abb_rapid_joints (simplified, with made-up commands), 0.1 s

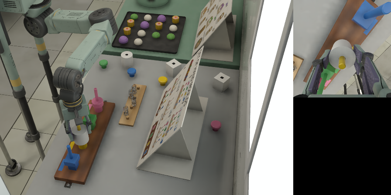R joints 13 106 90 82 75 93 -38, 555 -473 101, 0 0 -100, -84 -54 0, 52. Torso joints 606. Base. Camera 992 -1255 1081, -17 70 -69, 98 21 -2
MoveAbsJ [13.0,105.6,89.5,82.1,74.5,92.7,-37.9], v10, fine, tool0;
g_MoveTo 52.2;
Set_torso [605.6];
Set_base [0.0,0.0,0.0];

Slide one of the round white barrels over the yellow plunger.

MoveAbsJ [12.8,104.3,90.6,83.1,75.6,91.1,-38.4], v150, fine, tool0;
g_MoveTo 46.5;
